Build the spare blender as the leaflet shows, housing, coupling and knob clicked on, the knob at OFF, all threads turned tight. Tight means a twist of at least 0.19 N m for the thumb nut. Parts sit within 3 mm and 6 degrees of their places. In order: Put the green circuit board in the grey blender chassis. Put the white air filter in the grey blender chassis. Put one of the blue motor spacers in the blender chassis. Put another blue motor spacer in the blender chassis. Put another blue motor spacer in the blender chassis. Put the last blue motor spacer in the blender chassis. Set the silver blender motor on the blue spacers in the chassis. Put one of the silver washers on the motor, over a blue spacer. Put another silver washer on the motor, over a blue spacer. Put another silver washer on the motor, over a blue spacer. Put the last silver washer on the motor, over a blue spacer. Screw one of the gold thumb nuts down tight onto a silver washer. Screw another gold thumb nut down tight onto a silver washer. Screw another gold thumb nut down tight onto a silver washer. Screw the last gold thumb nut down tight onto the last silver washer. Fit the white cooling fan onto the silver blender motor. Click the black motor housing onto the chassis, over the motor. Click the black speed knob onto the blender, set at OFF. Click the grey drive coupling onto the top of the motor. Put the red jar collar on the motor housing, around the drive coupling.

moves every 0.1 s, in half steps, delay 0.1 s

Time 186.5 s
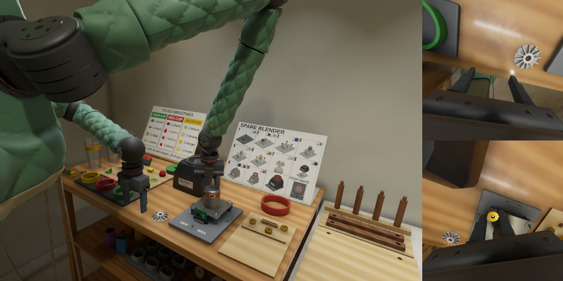C517 R501618464500600500600500499027e535446430 L436624442501600500584499446074e343551525

hold
R496498497500526500488
R496498497500556500500
R498498496500584500500
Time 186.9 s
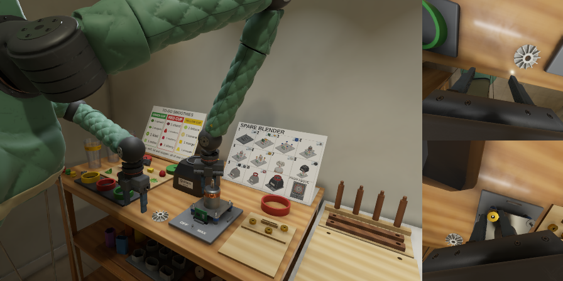C517 R501619464500600500599500486027e536447429 L436624442501600500584499446074e344551525

R496498496500604500500
R496498496500614500500e548560436
R496498497502618499500
R496498497502616499500e537558444
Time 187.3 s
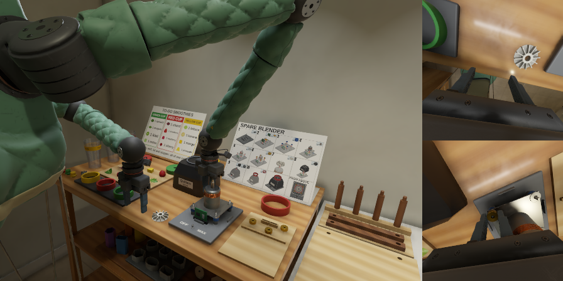C517 R501619464500600500564500423023e547457414 L436624442500600500584499446074e343551525

R495498498502616499500
R495498498501616502500
R495498498503618501500
R496498497503616501500
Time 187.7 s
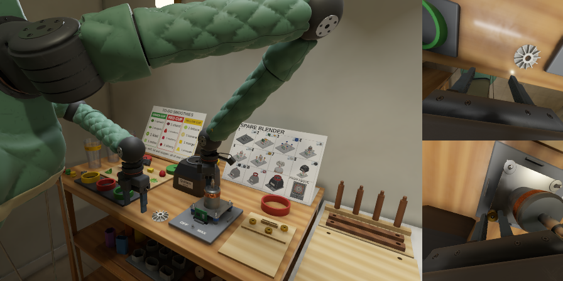C517 R501619464500600500485500401023e554468401 L436624442501600500584499446074e343551525

R496498497502612499500e512540479
R496498497500594500500e499506512
R496498497500574500500e497494517
R496498497500562500500
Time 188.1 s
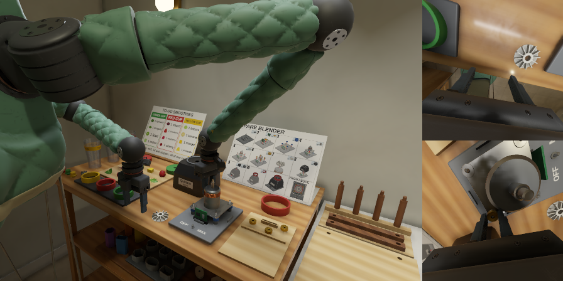C517 R501619464500600500422500437023e557474394 L436624442500600500584499446074e343551525

R496498497500556500500e498502510
R496498496500556500500e493490526
R496498497500552500500
R496498497500540500500
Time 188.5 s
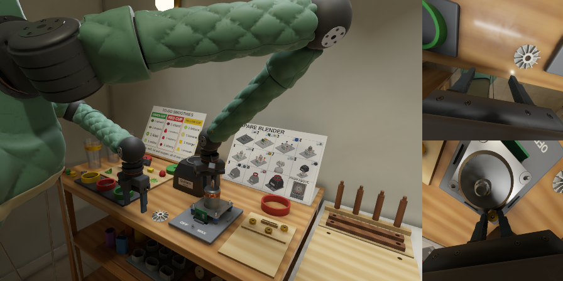C517 R501619464500600500404500473023e556473395 L436624442500600500584499446074e343551525

R496498497500528500500
R497496499500494500500
hold
R497496499
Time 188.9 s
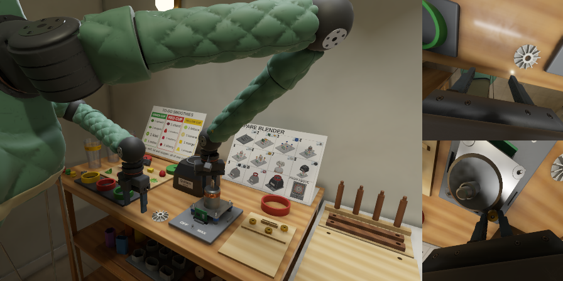C517 R501619464500600500402500482023e557474394 L436624442500600500584499446074e343551525

hold
hold
R496496497500506500500
R497496499500514500500
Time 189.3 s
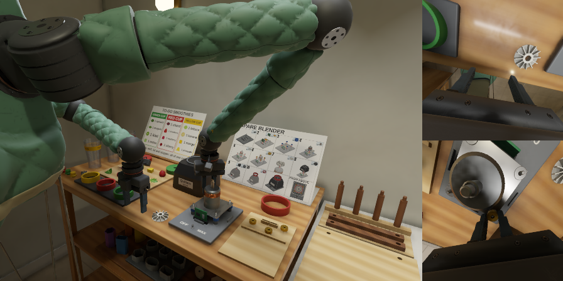C517 R501619464500600500402500482023e557474395 L436624442501600500584499446074e343551525

R497496499500514500500
hold
hold
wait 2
R497496499502504499510
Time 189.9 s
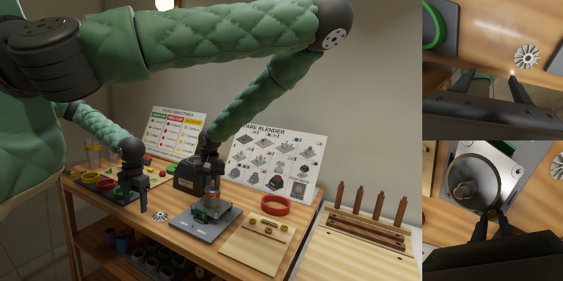C517 R501619464500600500401500487023e557474394 L436624442501600500584499446074e343551525

hold
R496496497500502500500
hold
R499490498
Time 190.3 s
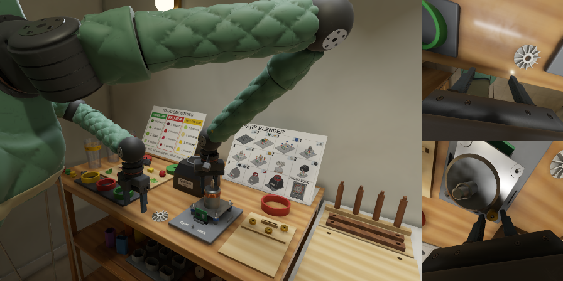C517 R501619464500600500401500488033e557474394 L436624442500600500584499446074e343551525

R499478498
R498454496
R497426495500498500500
R503412492500490500500e504486436
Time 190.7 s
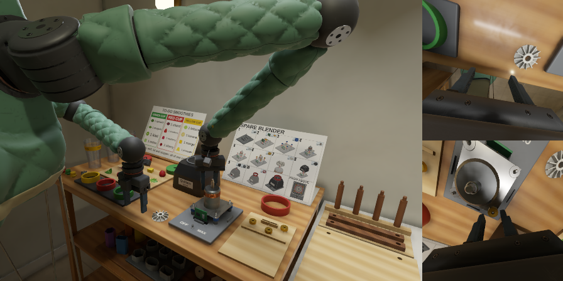C517 R501612464500600500401500488033e557473390 L436624442500600500584499446074e343551525

R512410488500482500500e507500416
R520418481499476498503
R522440480499472498500
R522466480500468500500
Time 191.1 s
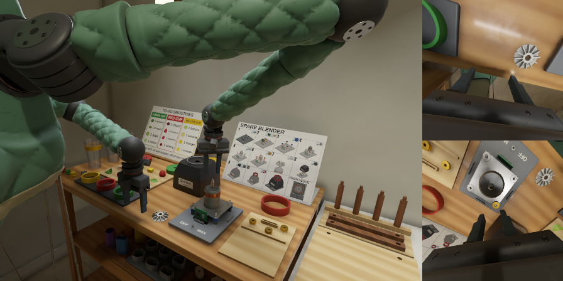C517 R504595461500600500403500475033e558472372 L436624442501600500584499446074e343551525

R523484480500468500500
R525486479499466498500
R524484477499468498500e501542448
R522484478500468500500e498526456
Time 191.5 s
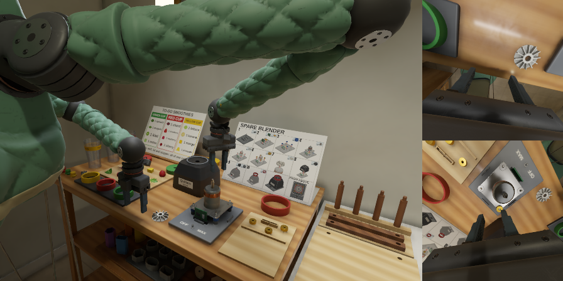C517 R509591457500600500412500452036e559476359 L436624442500600500584499446074e343551525

R527490473500462500500e491464487
R537490471499452498500e486412512
R538494468499448498500e485424505
R539496467500446500500e484444495
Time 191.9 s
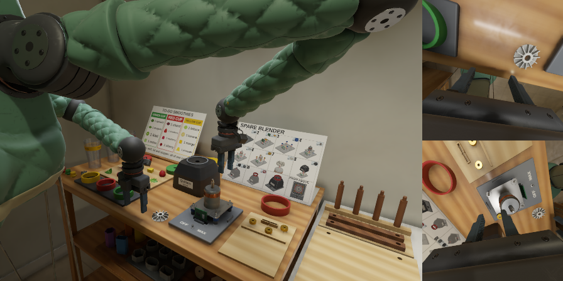C517 R516590452500600500430500428036e557470353 L436624442500600500584499446074e343551525

R550498457500434500500e481444489
R562496449499420498500e479438488
R568508444499412498500e482456491
R567532447500412500500e494488492
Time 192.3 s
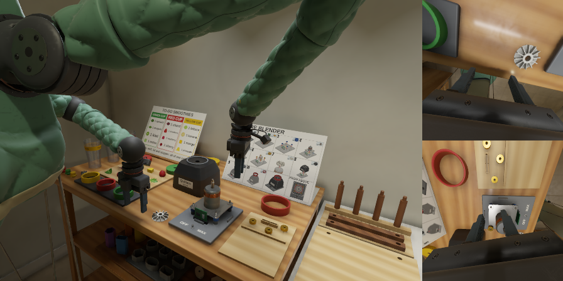C517 R528590443500600500475500403036e552453350 L436624442501600500584499446074e343551525

R556560455500424500500e513542485
R539582470499448498500e529586486
R520594481499470498500e533608495
R508588489500486500500e530606497
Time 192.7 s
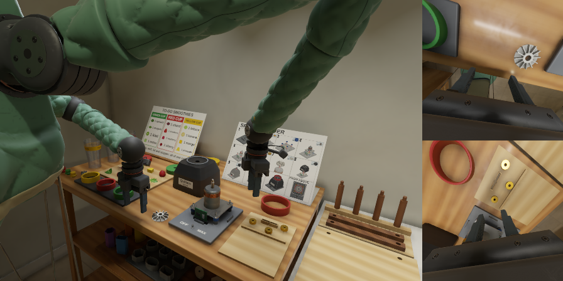C517 R539605435500600500522500402036e552456347 L436624442501600500584499446074e343551525

R500570496500494500500e523596497
R496556497
R496536497
R497522499
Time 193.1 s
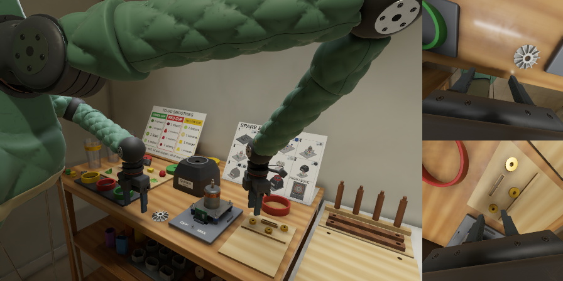C517 R540620435500600500526500403036e557473347 L436624442500600500584499446074e343551525

R497510499
hold
hold
hold
hold
